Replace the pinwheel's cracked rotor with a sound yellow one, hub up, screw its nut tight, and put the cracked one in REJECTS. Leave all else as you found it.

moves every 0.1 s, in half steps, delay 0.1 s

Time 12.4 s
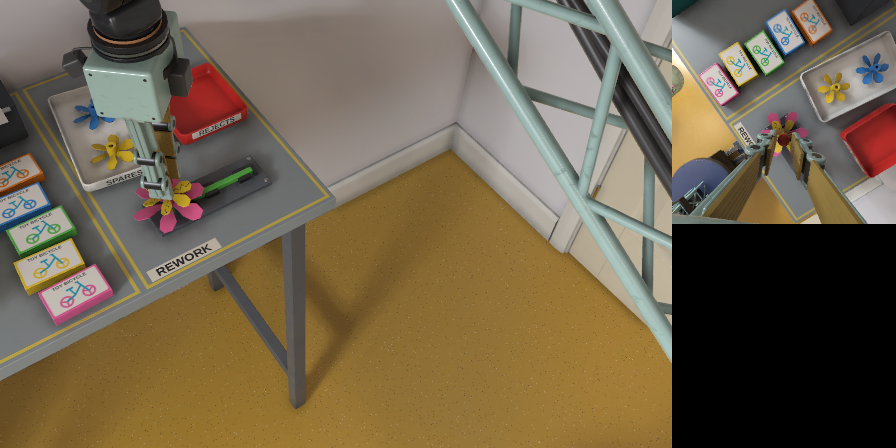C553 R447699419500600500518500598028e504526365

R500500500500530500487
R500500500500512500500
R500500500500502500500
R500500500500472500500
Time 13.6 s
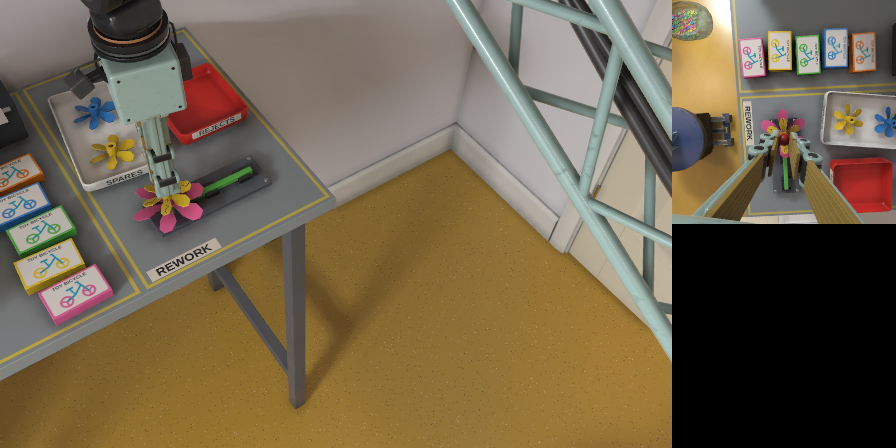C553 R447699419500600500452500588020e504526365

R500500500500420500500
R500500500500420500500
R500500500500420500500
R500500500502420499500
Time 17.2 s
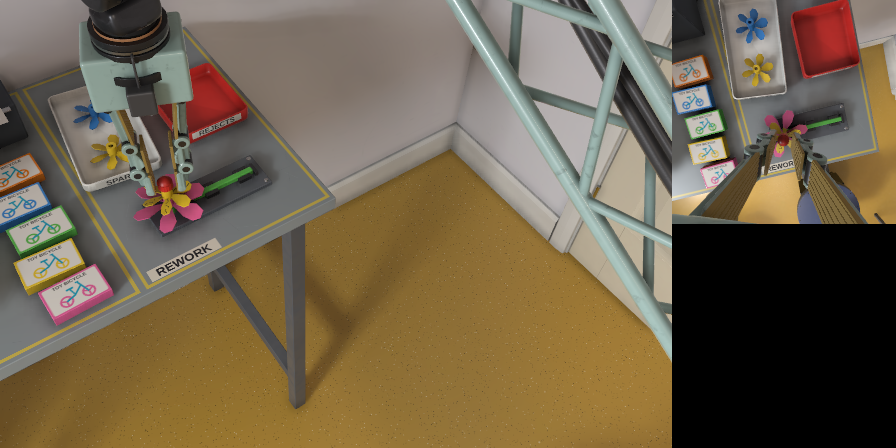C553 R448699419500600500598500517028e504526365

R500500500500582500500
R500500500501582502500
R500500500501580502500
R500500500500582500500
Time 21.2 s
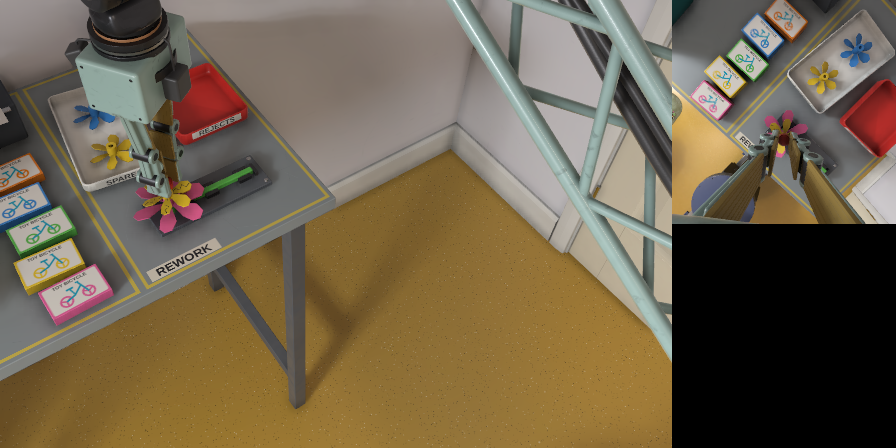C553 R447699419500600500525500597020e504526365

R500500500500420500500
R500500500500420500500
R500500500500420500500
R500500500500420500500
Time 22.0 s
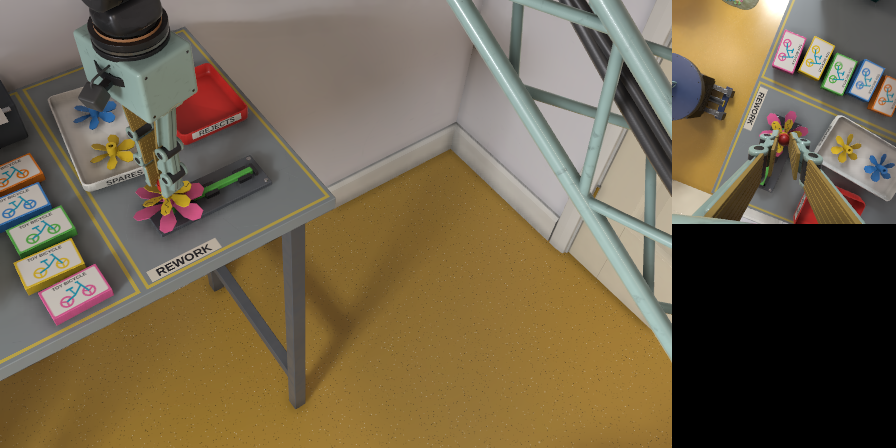C553 R447699419500600500418500557020e504526365

R500500500500420500500
R500500500500420500500
R500500500500420500500
R500500500502420499500
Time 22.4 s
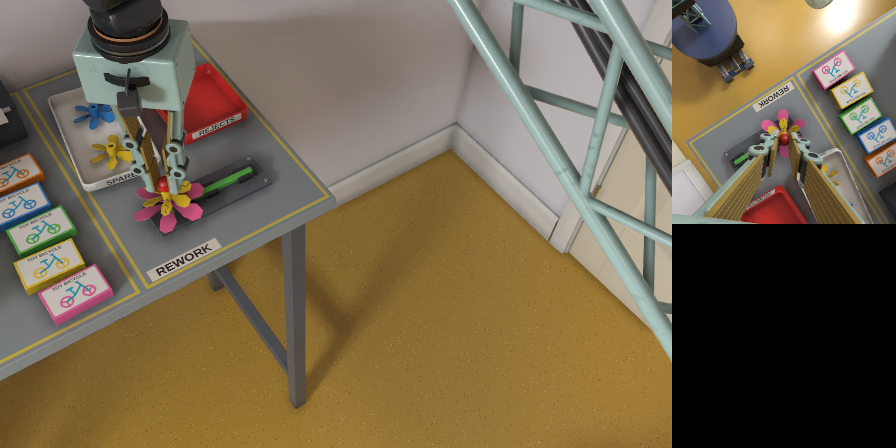C553 R447699419500600500400500501020e504526365

R500500500502420499500
R500500500500420500500
R501500502500420500500
R501500502500420500500
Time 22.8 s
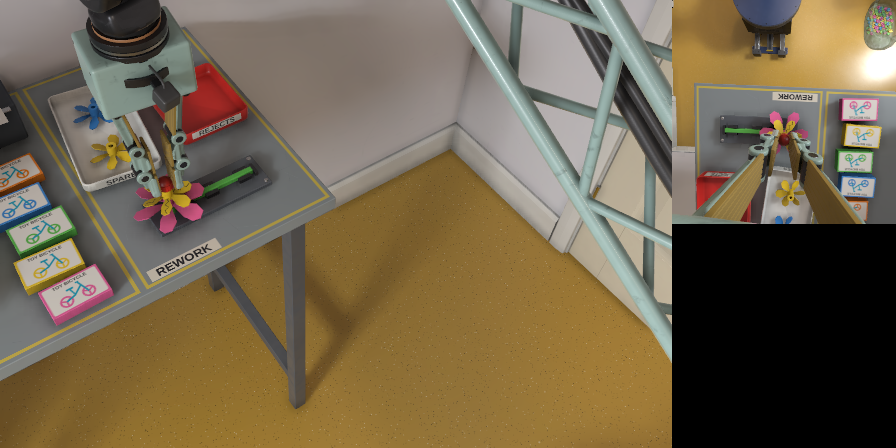C553 R447699419500600500417500444020e504526365

R500500500500420500500
R500500500500420500500
R500500500500420500500
R500500500500420500500
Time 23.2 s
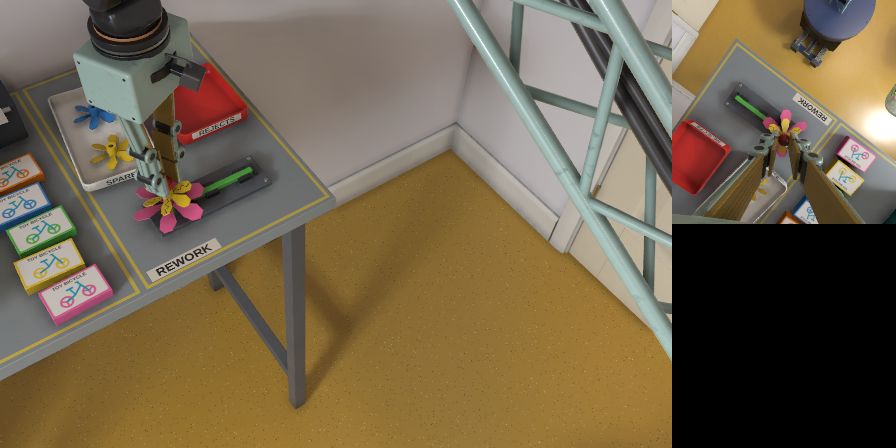C553 R447699419500600500464500407020e504526365

R500500500500420500500
R500500500502420499500
R500500500500420500500
R500500500500420500500
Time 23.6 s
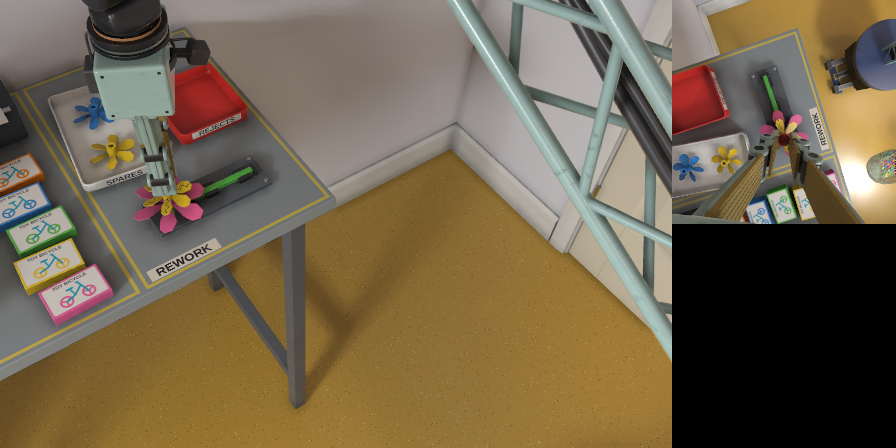C553 R447699419500600500523500403020e504526365

R501500502500420500500
R501500502500420500500
R501500502500418500500
R500500500500420500500
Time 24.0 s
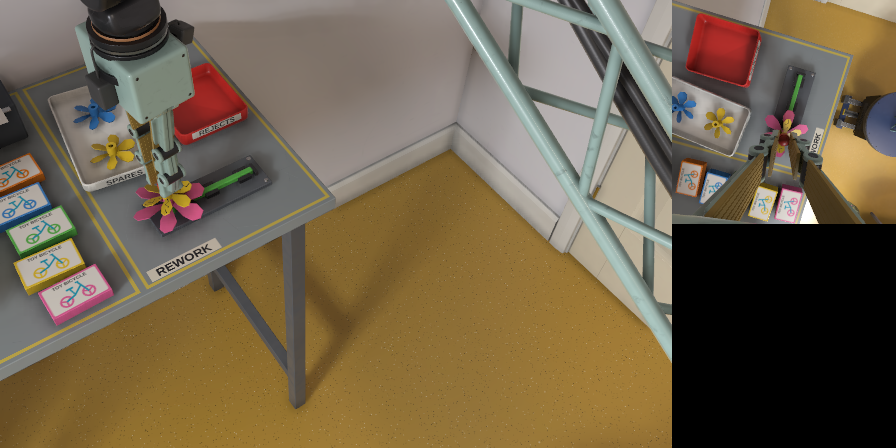C553 R447699419500600500574500433020e504526365

R500500500500420500500
R500500500500420500500
R500500500500420500500
R500500500500420500500
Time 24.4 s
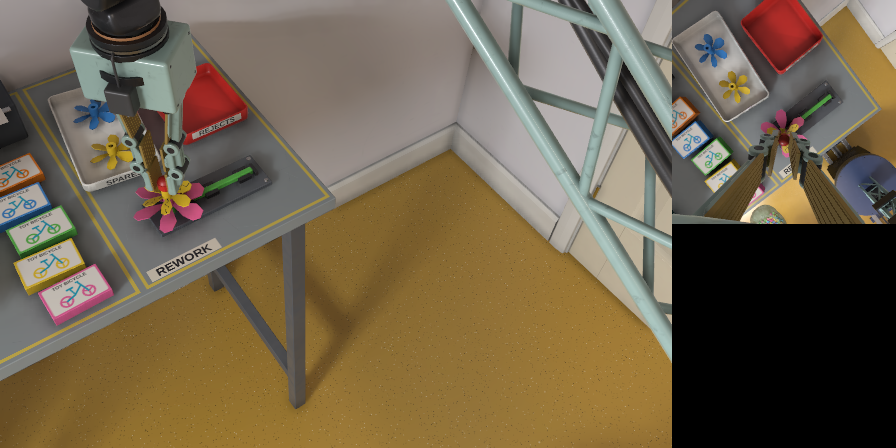C553 R447699419500600500599500487020e504526365

R500500500500438500500
R501500502500470500500
hold
hold
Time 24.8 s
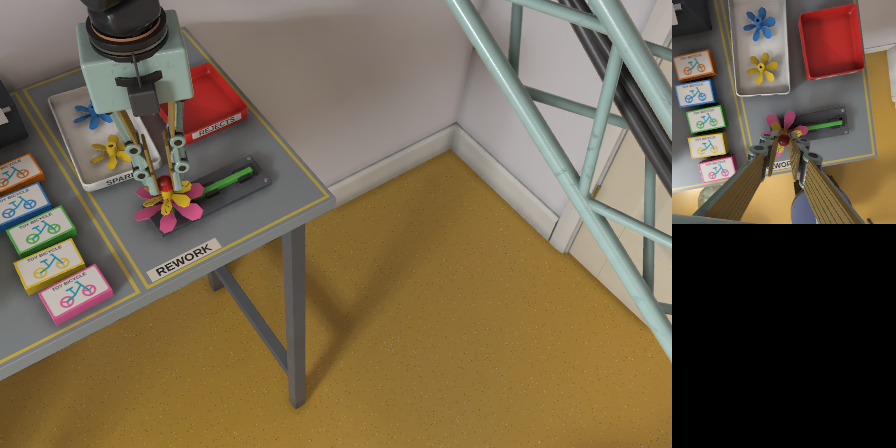C553 R447699419500600500595500530020e504526365

R500500500500504500510
R500500500500512500508
R500500500500538500500
R500500500500566500500
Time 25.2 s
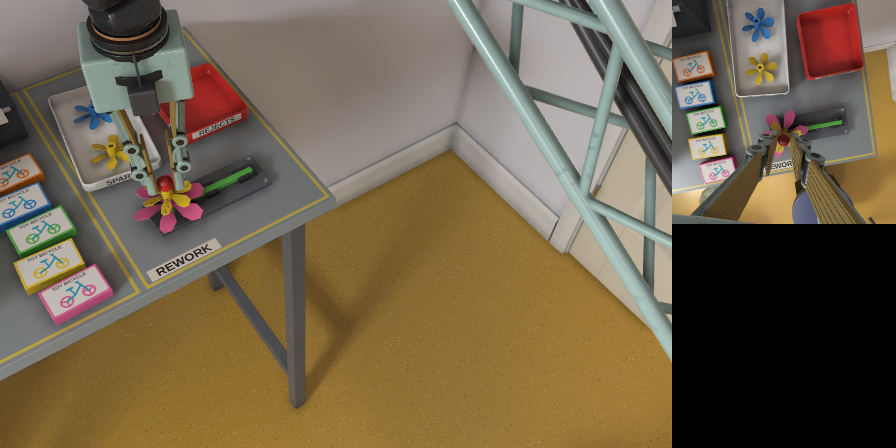C553 R447699419500600500596500527030e504526365

R500500500500580500500
R500500500500582500500
R500500500500582500500
R500500500500582500500
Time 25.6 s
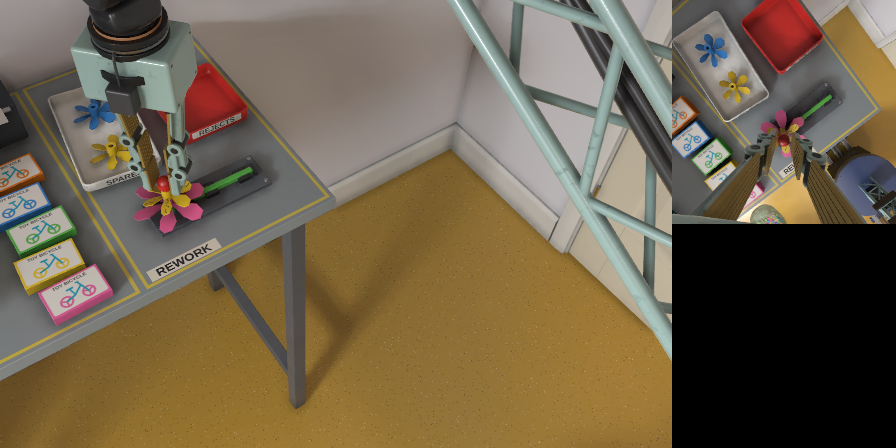C553 R447699419500600500596500473028e504526365

R500500500500582500500
R500500500500582500500
R500500500500582500500
R500500500500582500500
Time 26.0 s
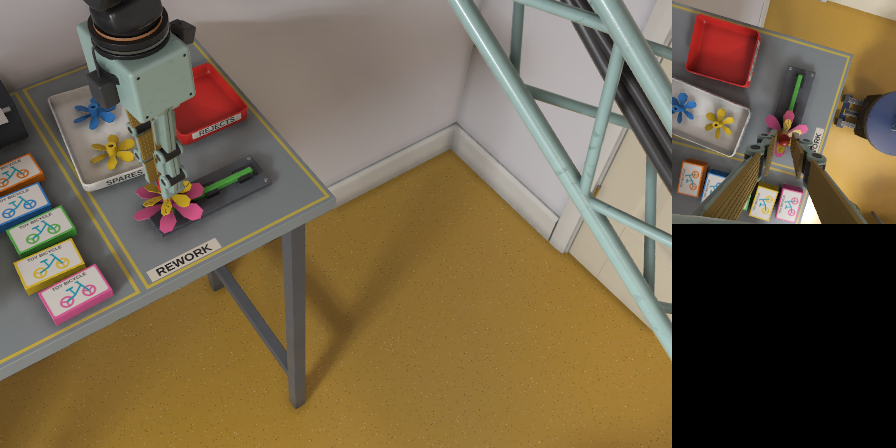C553 R447699419500600500563500422028e504526365

R500500500500580500500
R500500500500582500500
R500500500500582500500
R500500500500580500500
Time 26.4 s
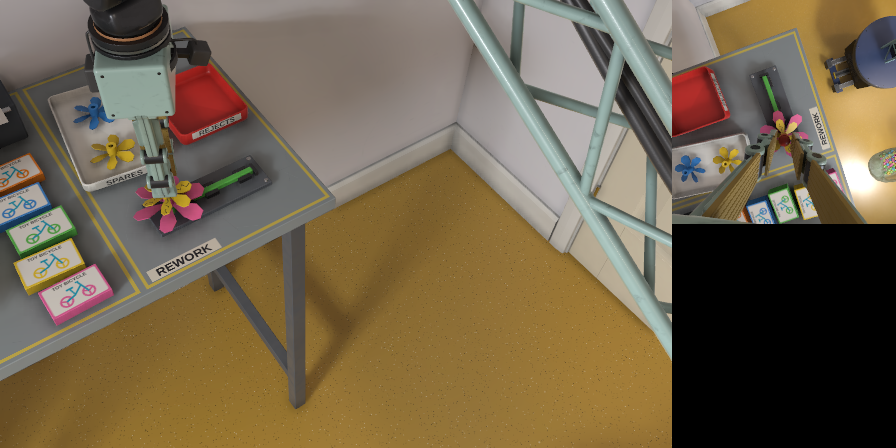C553 R447699419500600500506500400028e504526365

R500500500500582500500
R500500500500582500500
R500500500500582500500
R500500500500582500500
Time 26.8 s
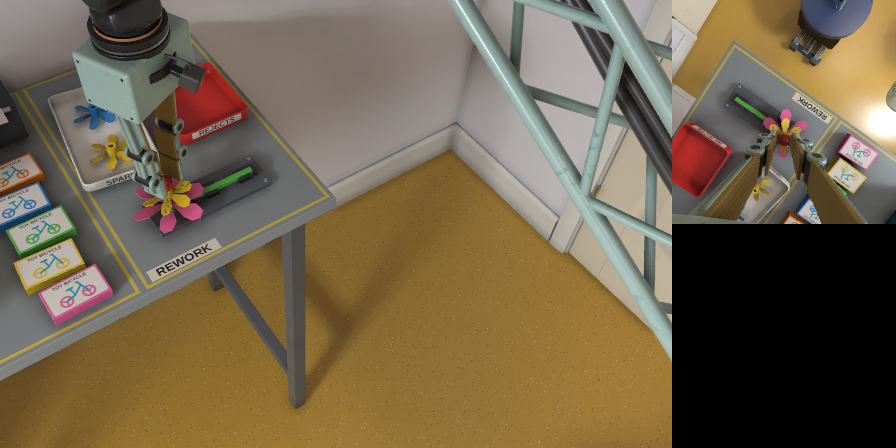C553 R447698420500600500447500415028e504526365

R500500500500582500500
R500500500500580500500
R500500500498580501500
R500500500498582501500
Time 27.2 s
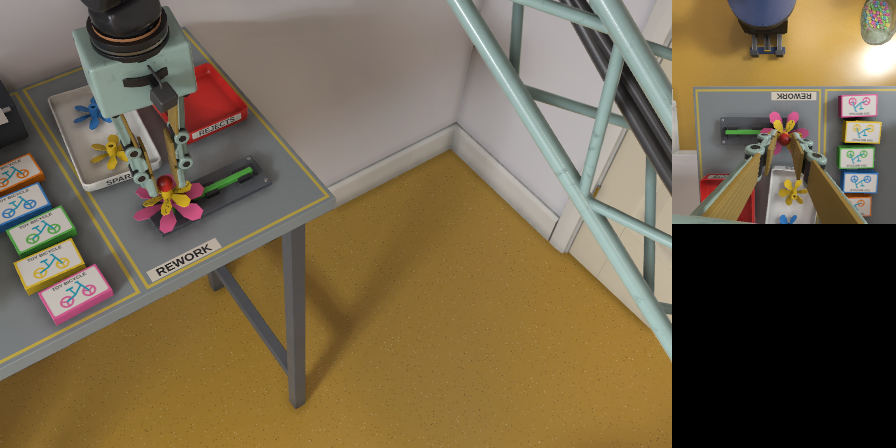C553 R447698419500600501408500461028e504526364

R500500500500582500500
R499500498500582500500
R500500500500580500500
R501500502500582500500
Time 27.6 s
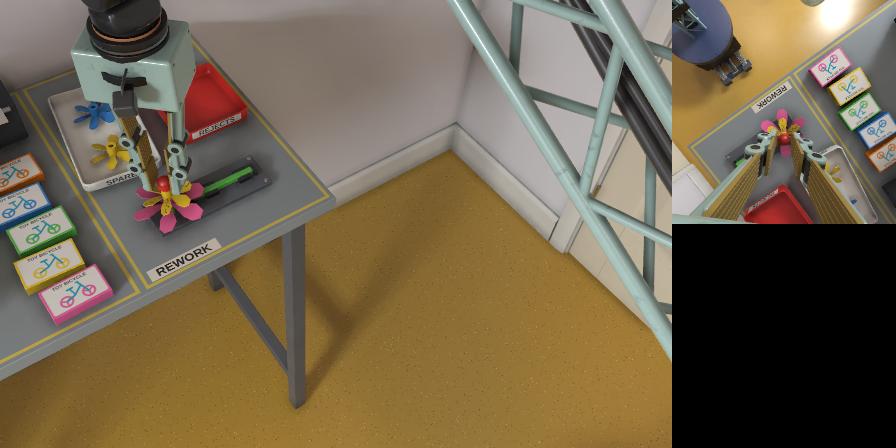C553 R447699419500600500402500521028e504526365

R500500500500582500500
R500500500500582500500
R500500500500580500500
R500500500500582500500
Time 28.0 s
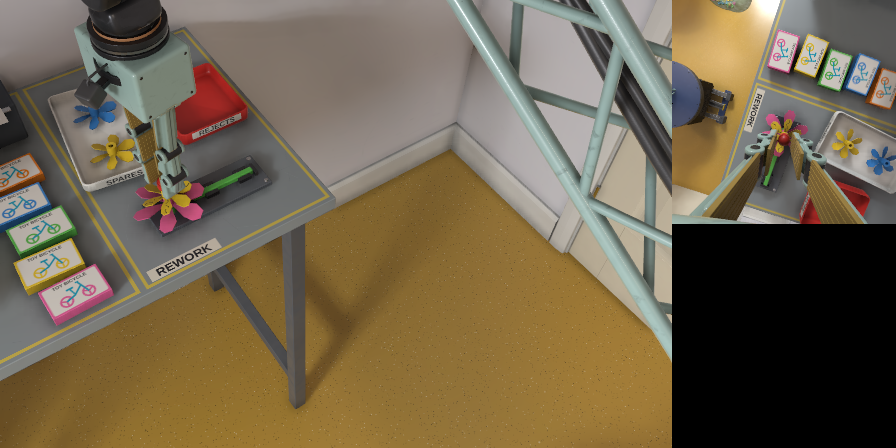C553 R447698419500600500433500574028e504526365

R500500500500582500500
R500500500500582500500
R500500500500582500500
R500500500500580500500
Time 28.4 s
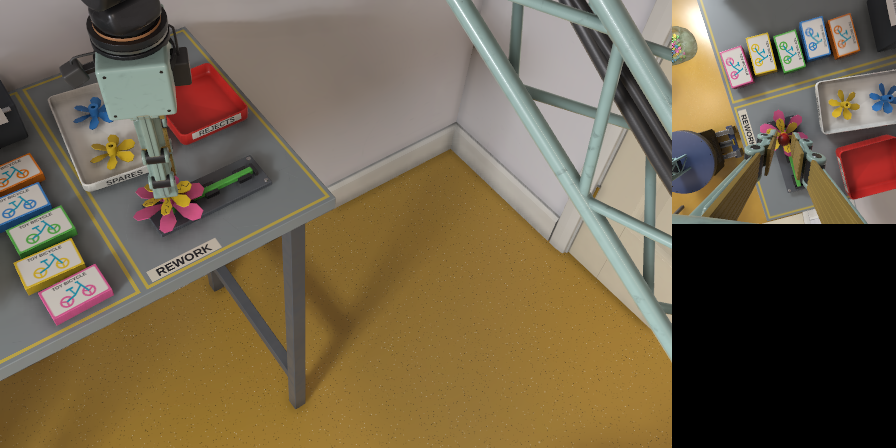C553 R447699419500600500488500599028e504526365

R500500500500578500500
R500500500500556500500
R500500500500530500487
R500500500500512500500
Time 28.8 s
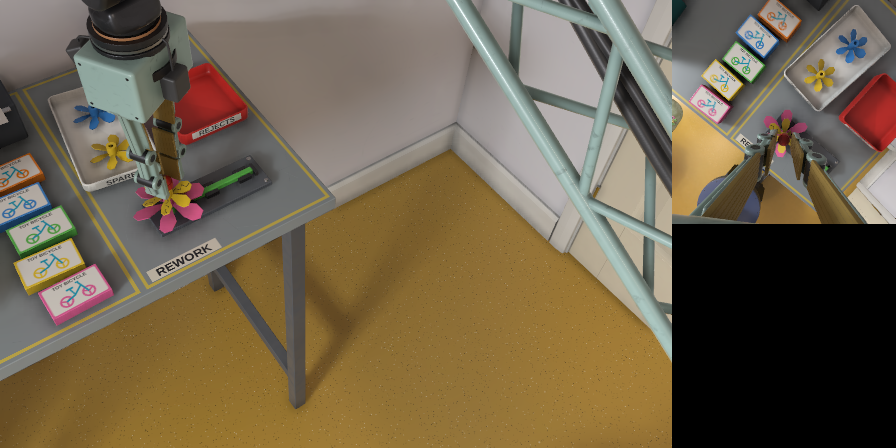C553 R448699419500600500540500592028e504526365

hold
R500500500500472500500
R500500500500438500500
R500500500500422500500
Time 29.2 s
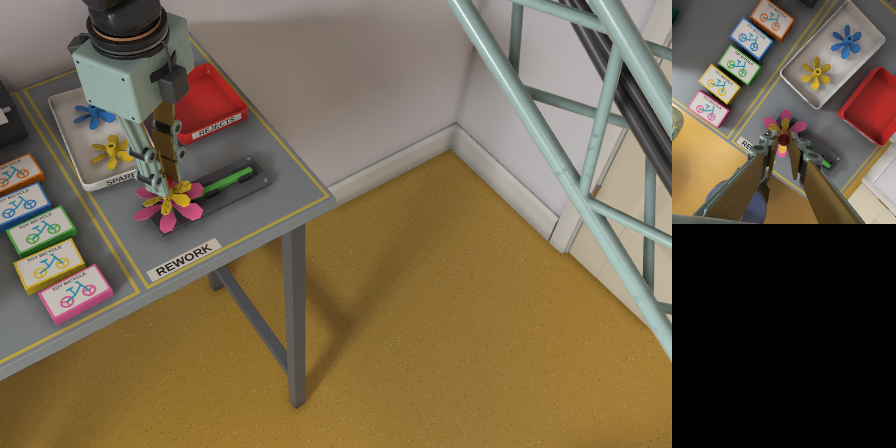C553 R447699419500600500538500592020e504526365

R500500500500420500492
R500500500500420500500
R500500500500420500500
R500500500500420500500
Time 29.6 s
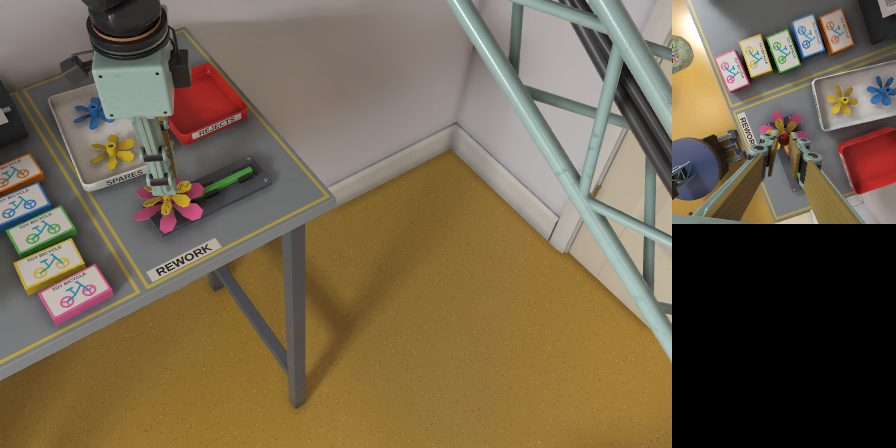C553 R447699419500600500480500598020e504526365

R500500500500420500500
R500500500500420500500
R500500500500420500500
R500500500500420500500
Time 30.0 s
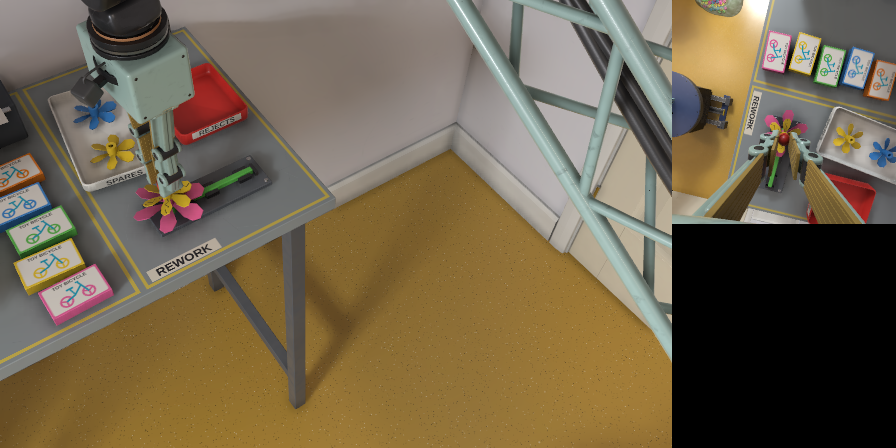C553 R447698419500600500428500569020e504526365

R500500500500418500500
R500500500500420500500
R500500500500420500500
R500500500500420500500
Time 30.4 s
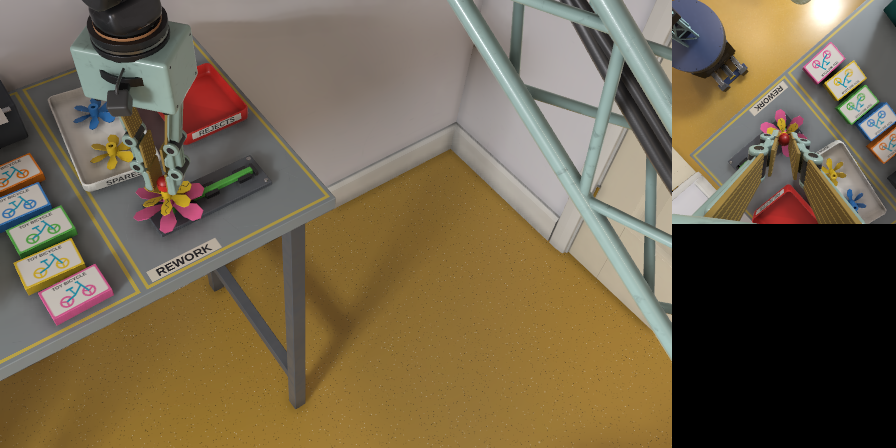C553 R447698419500600500401500516020e504526365

R500500500500420500500
R500500500500420500500
R500500500500420500500
R500500500500420500500
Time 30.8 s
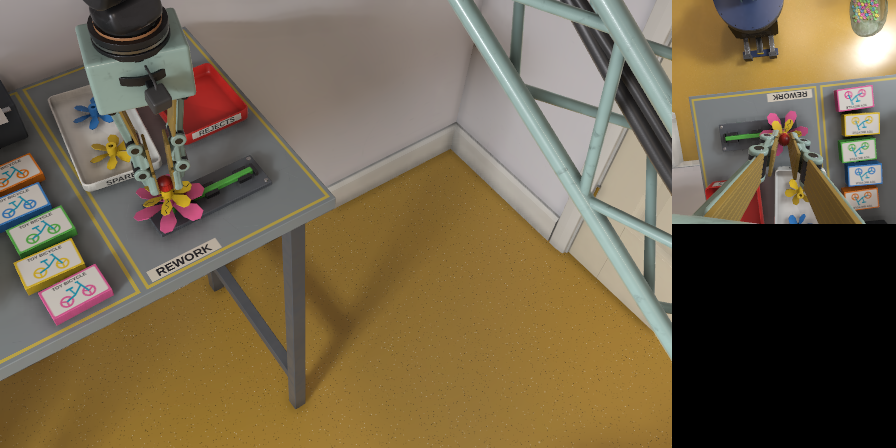C553 R447698419500600500410500457020e504526365

R500500500502420499500
R500500500502420499500
R500500500500420500500
R501500502500420500500
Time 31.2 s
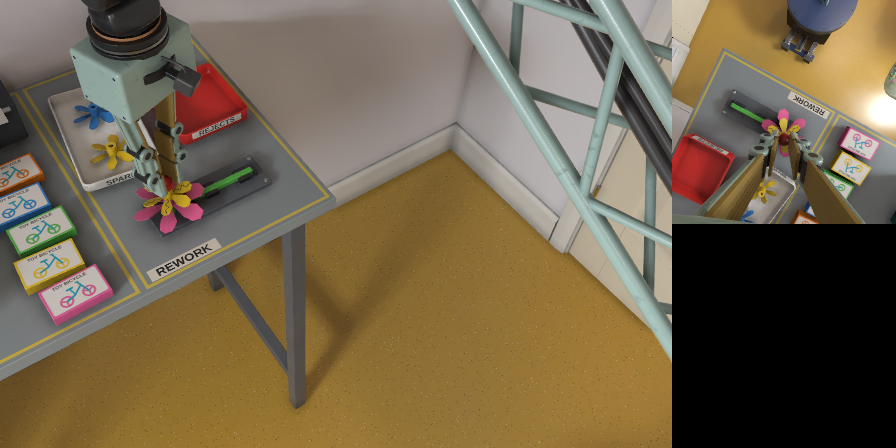C553 R447698419500600500450500413020e504526364

R501500502500420500500
R500500500500420500500
R500500500500420500500
R500500500502420499500
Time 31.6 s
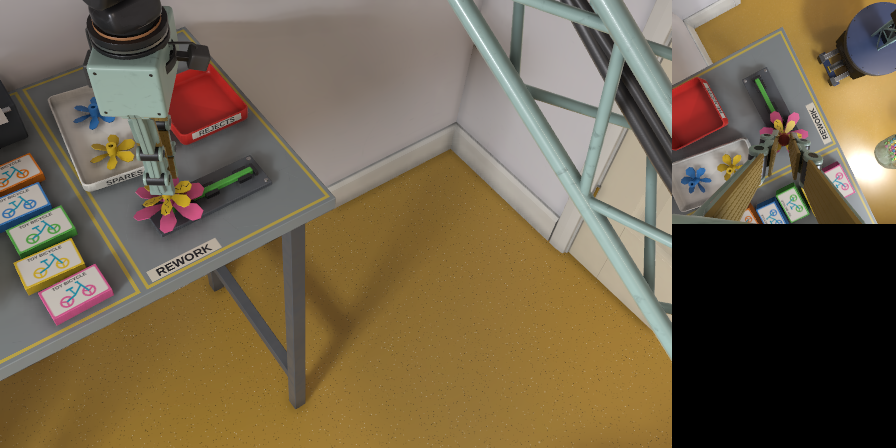C553 R447698419500600500508500400020e504526365

R501500502502420499500
R500500500500420500500
R500500500500420500500
R500500500500420500500
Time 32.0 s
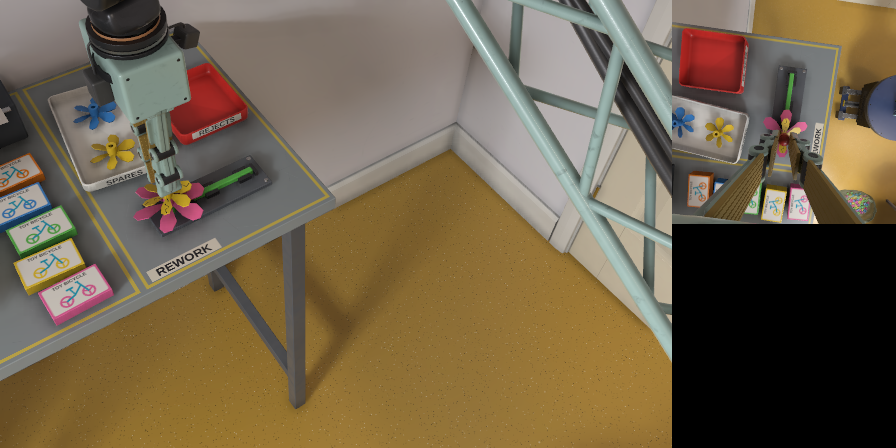C553 R447698419500600500563500423020e504526364

R501500502500420500500
R501500502500420500500
R500498500500420500500
R500498500500420500500
